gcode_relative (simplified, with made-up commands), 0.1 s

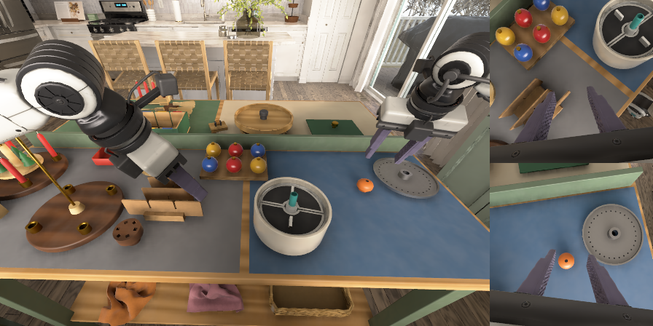R 566 -357 126, 34 -13 -93, -34 -94 0, 57. L 447 113 138, 30 -27 -91, -67 -75 0, 56. Base. Head 0 40. Camera 155 0 444, 77 0 -64, 0 -100 0

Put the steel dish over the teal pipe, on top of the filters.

T1 G91 G1 X7.1 Y-22.0 Z-3.4 A0.1 B0.4 C-0.6 S56.5
